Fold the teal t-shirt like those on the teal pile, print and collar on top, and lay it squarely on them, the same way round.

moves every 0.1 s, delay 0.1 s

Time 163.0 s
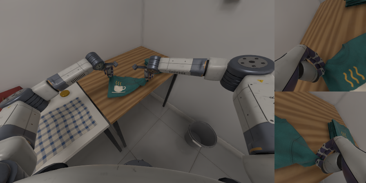C549 R518615385500600506497494600000t517543622i522558625m504556625r487552622l472554609e588549313 L451612392500600508492508401000t516458622i521443625m504444624r487448622l473446609e392578304 E504548

R502481493502501500500 L504461498504503500500i499512496
R503477492503501500500 L505460500505503499500m500504498r500501500
R503472491503502500500 L505458500506503499500t501486495l500501500
R503466491504502500500 L505457500506504499500i500512496e499484503
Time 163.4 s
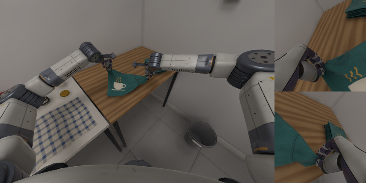C549 R519607382500600509498491600000t517543622i522558625m504556625r487552622l472554609e591545311 L452597392502599513489513402000t516458622i520443625m504445625r487448622l472447609e391573304 E504548

R503463490504502500500 L506456501506504499500t501486494e501484504
R504459489505503500500 L507456502506504499500t501486494i500513495m500504498r500501500l500501500e501483504
R504457488505504500500 L508456503507505499500
R504457488505504499500e506476490 L508456503508505499500t501486494
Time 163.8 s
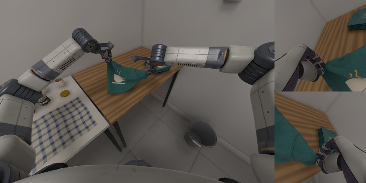C549 R520593378500599515502485599000t517543622i522558625m504556625r487552622l472554609e595538309 L455580392504598521484522404000t516457623i522443626m504445624r487449622l472448609e392568306 E504548

R504457488504503499500e504475490 L509456504508506498500
R505458489504504499500e504477490 L510456505507506498500
R506457491505504500500e504478489 L512456508507506498500
R509456493505505500500 L516455512508507498500
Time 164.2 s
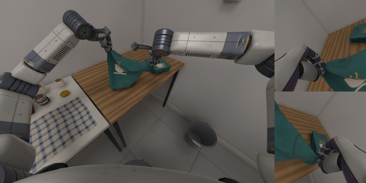C549 R522576374502598521506478597000t517543622i522558625m504556625r487552622l472554609e597529305 L458562394508595531477532408000t516457623i522444626m503445624r487450622l472448609e393562308 E504548

R508465495504504500500 L514464511507505498500
R504481498 L508480506
R501495500
hold
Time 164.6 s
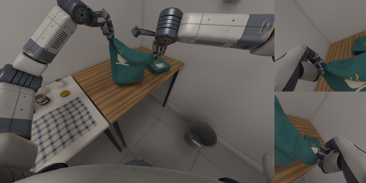C549 R525562372503596527511473596000t517543622i522558625m504556625r487552622l472554609e598523301 L464548398512592538472540413000t516457623i522444626m503445624r487450622l472448609e398557312 E504548

hold
hold
L500500499500501500500
L500500500
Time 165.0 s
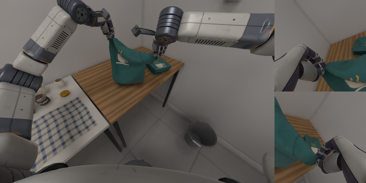C549 R525562372503596527511473596000t517543622i522558625m504556625r487552622l472554609e598522301 L464548398512592538472540413000t516457623i522444626m503445624r487450622l472448609e398557312 E504548

hold
hold
hold
hold
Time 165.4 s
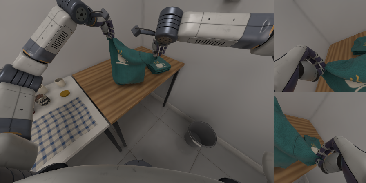C549 R525562372503596527511473596000t517543622i522558625m504556625r487552622l472554609e598523301 L464548398513592538471540413000t516457623i522444626m503445624r487450622l472448609e398558312 E504548

hold
hold
hold
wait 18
R502495499501501499500 L502495502501500500500
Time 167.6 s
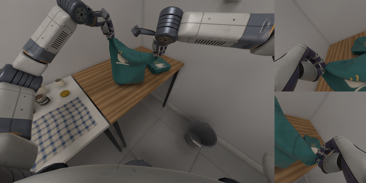C549 R525562372503596527511473596000t517543622i522558625m504556625r487552622l472554609e598523301 L464548398513592538471540413000t516457623i522444626m503445624r487450622l472448609e398558312 E504548

R503489499t501516493i499487495m500495498 L505490504502501500500t502482492i498514495m501505498
R505484498502502500500t501517492i498486495m500494498 L508485507503502499500t502481491i498515494
R507481498502502500500t501518492 L510483509503503499500
R508478498502503500500l500499500 L512480511504504498500t502480491m501505498r500501500
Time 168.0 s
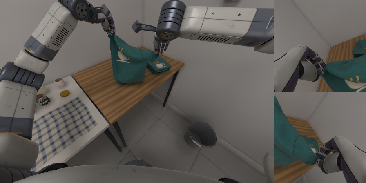C549 R527558371504596529513471595000t517543622i521558625m504555625r487552622l472554609e598521300 L466544401514590540470543415000t516457623i522444626m504446624r487450622l472448609e400556313 E504548

R509476498502503500500i500485495r500499500 L514478513505504498500i498516494
R510475498502504499500i500485494m500494497e502487491 L517478515505504498500l500501500
R511477498502504499500t502519491l500499500 L519478516506504498500m500506498
R512479499503504499500i499485494 L521480517506504498500m500506497
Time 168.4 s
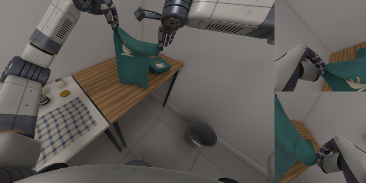C549 R530548371506595531517468593000t516543622i521558626m504555625r487551622l472553609e599517298 L472536406518588545467548419000t516457623i521444626m505446625r487451622l472449609e406553316 E504548

R513482499503504500500 L523483519506505497500t502479490r500501500
R514485499502505500500 L527487520506505497500i499517493m500506497l500501500
R514489500501506500500 L529490521506505497500
R513491500501505499500 L530492521506504497500
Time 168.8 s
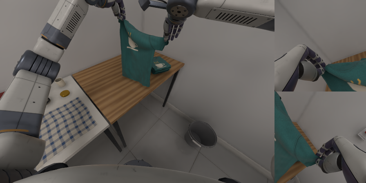C549 R536541370508594534523465591000t517544622i522558626m504554624r487551622l472553609e601515295 L482529414525583550463556425000t516457623i523445626m504446625r487452622l472450609e415550321 E504548

R513492500502505499500 L530492521505504497500i496514494
R514493501502505499500 L532493521505504498500t502480491
R514494501501505500500 L532494520505504498500
R513495502501505500500 L531495519505504498500i497515494
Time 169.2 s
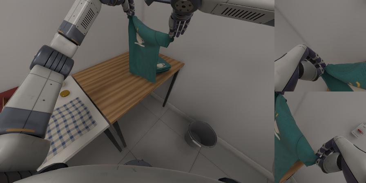C549 R541538371512593535529463588000t517544622i522558626m504554624r487551622l472553609e602514293 L494526423530579553461561432000t515455622i522446626m503446625r487452622l472450609e428548324 E504548

R511496502501505500500 L530497518504503497500
R510497503500504499500e500496497 L528498516504502497500
R509498503500504500500 L525498514503502498500i499516493m501508497
R507499502500503500500 L521499512503502499500
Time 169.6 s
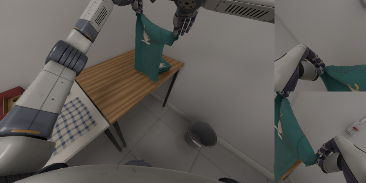C549 R546537372514593535534463586000t517544622i522558626m504554624r487551622l472553609e603513292 L506525430536575556460566437000t514455623i520445626m503445625r487452622l472450609e441545326 E504548

R506500502500502500500 L517499509502502499500
L509500505
L503500502
hold
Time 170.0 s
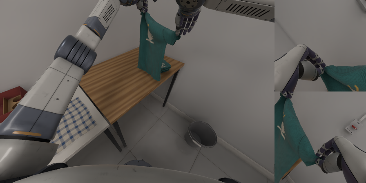C549 R548537372515593534537463585000t517544622i522558626m504554624r487551622l472553609e603513292 L512524433538573556459568439000t514455623i522446626m503446626r487452622l472450609e451541325 E504548

hold
hold
hold
hold
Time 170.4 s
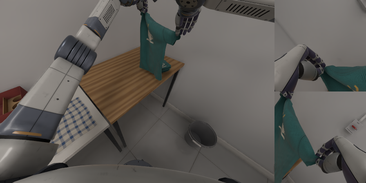C549 R548536372515593534536463585000t517544622i522558626m504554624r487551622l472553609e603513292 L512525433538573557459568439000t514455623i522445626m503446626r487452622l472450609e451541325 E504548

hold
hold
hold
hold
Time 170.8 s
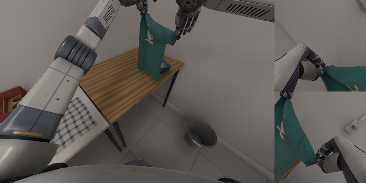C549 R548536372515593534536463585000t517544622i522558626m504554624r487551622l472553609e603513292 L512525433538573557460568439000t514455623i522445626m503446626r487452622l472450609e451541325 E504548

hold
hold
hold
hold
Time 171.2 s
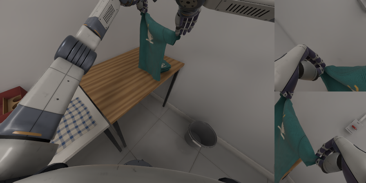C549 R548536372515593534536463585000t517544622i522558626m504554624r487551622l472553609e603513292 L512525433538573557460568439000t514455623i522445626m503446626r487452622l472450609e451541325 E504548

hold
hold
hold
hold
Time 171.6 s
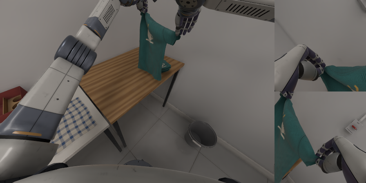C549 R548536372515593534536463585000t517544622i522558626m504554624r487551622l472553609e603513292 L512525433538573557460568439000t514455623i522445626m503446626r487452622l472450609e451541325 E504548

hold
hold
hold
hold
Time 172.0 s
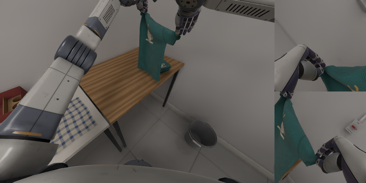C549 R548536372515593534536463585000t517544622i522558626m504554624r487551622l472553609e603513292 L512525433538573557460568439000t514455623i522445626m503446626r487452622l472450609e451541325 E504548

hold
hold
hold
hold
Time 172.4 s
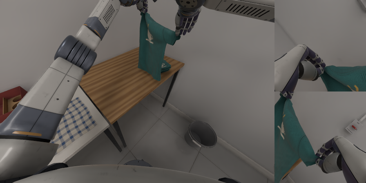C549 R548536372515593534536463585000t517544622i522558626m504554624r487551622l472553609e603513292 L512525433538573557460568439000t514455623i522445626m503446626r487452622l472450609e451541325 E504548

hold
hold
hold
hold
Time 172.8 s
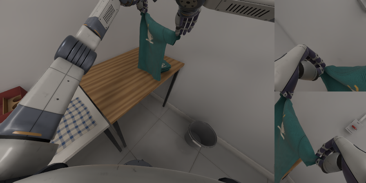C549 R548536372515593534536463585000t517544622i522558626m504554624r487551622l472553609e603513292 L512525433538573557460568439000t514455622i522445626m503446626r487452622l472450609e451541325 E504548

hold
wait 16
R498507501 L498506501
R495514502 L495513502
R493519503499501500500 L492519503
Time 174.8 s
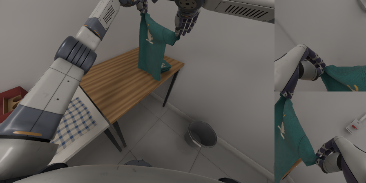C549 R547538373515593534537463585000t517544622i522558626m504554624r487551622l472553609e603513292 L512526433538573557459568439000t514455622i522445626m503446626r487452622l472450609e451542325 E504548

R491520503 L490520503499500501500
R489521501499500501500 L489521501498500501500e485511502
R488521499499500501500 L488520499498500501500
R485520496 L486520496497501502500
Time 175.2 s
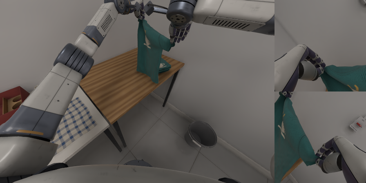C549 R544546373514593533537464586000t517544622i522558626m504554624r487551622l472553609e601516295 L508534434537575556459567438000t514455622i522445626m503446626r487452622l472450609e446547326 E504548

R482520494499501500500e488501508 L482520494496502502500
R480520492499501500500e486499508 L479520493496503503500
R479521490498501500500 L478520491496504503500
R478522488498501501500 L478521488496504503500
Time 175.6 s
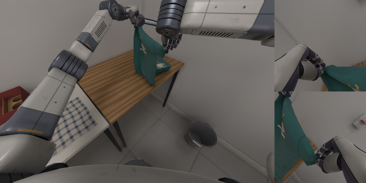C549 R536554371514594532538465585000t517544622i522558626m504554624r487551622l472553609e597517298 L501542431536578551455562436000t514455622i522445626m503446626r487452622l472450609e438553326 E504548

R477522488498501501500 L477521487496503503500
R477521487 L476522487496503503500
R476522486498501501500 L475522486495504503500
R475524485 L474523484495504503500
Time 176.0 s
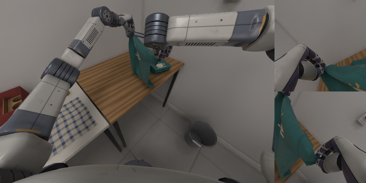C549 R527563366514594530540467586000t517544622i522558626m504554624r487551622l472553609e591519303 L491551426534582545450557435000t514455622i522445626m503446626r487452622l472450609e428559324 E504548

R474524485498501501500e478505511 L474524484496504503500
R474526485498501501500e477506511 L473526485496503503500
R474527485497501501500e476508512 L473526485496504503500
R474529485497501501500 L473528485496504503500
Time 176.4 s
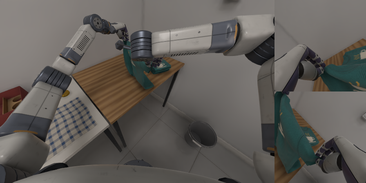C549 R517573360513595527541470586000t517544622i522558626m504554624r487551622l472553609e583521307 L481561419533586539444551434000t514455622i522445626m503446626r487452622l472450609e417566321 E504548

R474529485497501501500 L473529485497504503500
R474530485497501501500 L472530484496503503500
R474530485497502501500 L472529485496503503500
R474530485497502501500e472515509 L473529485497504503500
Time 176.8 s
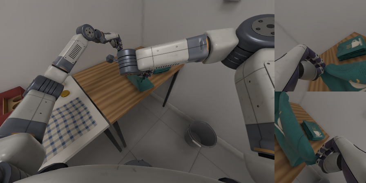C549 R507585353512597523543474586000t517544622i522558626m504554624r487551622l472553609e573527312 L470573413531589533439546435000t514455622i522445626m503446626r487452622l472450609e407572316 E504548

R475530485497501502500e472514507 L474530485497504503500
R476528486498501502500e473515506 L473529484497504503500
R476528486498501501500e475521507 L473529484497504503500
R476526486498502501500e475529507 L474529485497503503500
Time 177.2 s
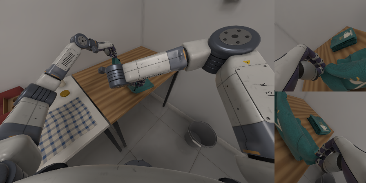C549 R497597347510598520545478586000t517544622i522558626m504554624r487551622l472553609e562533316 L459584406529591528434540437000t514455622i522445626m503446626r487452622l472450609e399578309 E504548

R476526486e478539507 L474530485497503503500
R478526487499501501500e482547506 L474529485497503503500
R479525487499501501500e482548504 L474528485497504503500
R480524487499502501500e480536501 L475527486497504503500
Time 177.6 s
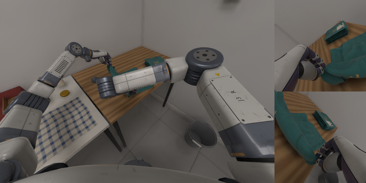C549 R488607342510598517547480586000t517544622i522558626m504554624r487551622l472553609e553547318 L448596400526594524430535438000t514455622i522445626m503446626r487452622l472450609e393582303 E504548

R481524488499502501500 L476527486497503503500
R481523489e481524497 L476527486497503503500
R482519490499501500500e482527496 L477524487498503502500e488502487
R483518489499502500500 L478525487498503503500
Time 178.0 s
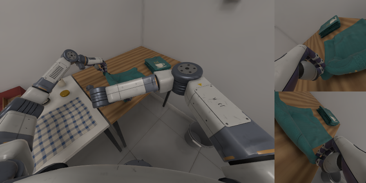C549 R480616337509598516549482585000t516544622i522558626m504554624r487551622l472553609e545559318 L439606395524595519426530440000t514455622i522445626m503446626r487452622l472450609e388584297 E504548

R485516490 L479524488498503503500
R486514491500501501500 L481522489498503503500
R487511493 L481521490498502502500
R488509494500501500500 L483519490498502502500
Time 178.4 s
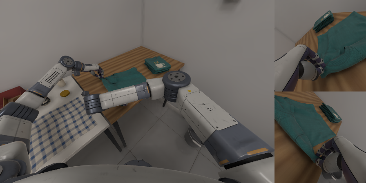C549 R474622333509598515551483584000t516544622i522558626m504554624r487551622l472553609e538567316 L430616390521597516422526443000t514454622i522445626m503446626r487452622l472450609e384586292 E504548

R488508494 L484519490498502502500
R490507494500501500500 L486517491498502502500
R491506495 L486516493498501502500
R493505496500501500500 L488514494499501502500
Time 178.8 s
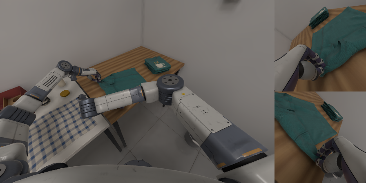C549 R469625331509598515552483584000t516544622i522558626m504554624r487551622l472553609e533569314 L424623386519597513420523444000t514455622i522445626m503446626r487452622l472450609e382587289 E504548

R494504497 L490512495499501502500
R496502498 L494508496
hold
hold
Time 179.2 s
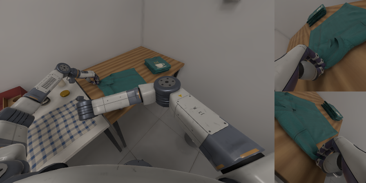C549 R467626330510598515553482583000t516544622i522558626m504554624r487551622l472553609e530571313 L421626384517598512419521445000t514455622i522445626m503446626r487452622l472450609e381588288 E504548

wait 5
R498500500498499502500t501516493i498487495m501496498r500501500l500501500 L499502499498500502500t503484492i498514494m501506496r500499500l500499500
R497500500495498503500t500505498i498494498m501501500r500505500l500505501e506505501 L497501498496500505500t502494497i499507497m501502498r500495500l499495500
R496500499493497504500t499487502i499507500m500512501r500514501l500514501 L495500497495500507500t501515501i500491499m501489499r500484500l499483501
R494500498492496505500t499488502i499504500m500508501r500508500l500510500 L494500497494500508500t501512502i500495499m500495500r500492500l500492500
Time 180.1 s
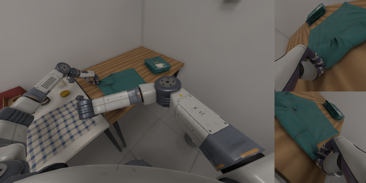C549 R467626330507599512552486584000t516544622i522558626m504554624r487552621l472554609e531571313 L420626384515598510419518444000t514455622i521445626m504445625r487450622l472449609e381587288 E504548

R491500496492494505500t499477502i500514500m500516501r500511500l500512500 L491499495495500508500t501524502i500483499m500484500r500486500l501486500
R488500494493493504500t499486501i500510500m500510500r500509499l501508499 L489498494495500507500t500515501i500488500m500486500r500491499
R486500493495492502500m500507500r500509500l500508500 L484498491496500506500t500510500m501486500r500491499l501492500
R483500492498492501500t500498500i500502500m500501500 L481499489497500505500t500502500m500494500r500494500l501494499
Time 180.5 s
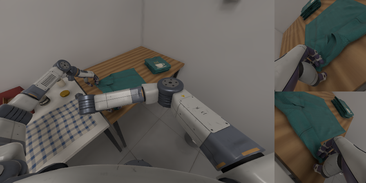C549 R463627328501600502546498589030t515524624i521569626m504570625r487566622l472569610e533573314 L416626381504600503418505443030t515475624i521431625m504430625r487435622l472433610e381584289 E504548

R483500492500492500500 L477499486m500502500
R483499492500492500500r500501500 L474499483
R486495495500492500500 L472500482m500504500r500499500
R489489497500491500500i500501500m500501500r500502500l500502500 L473500483
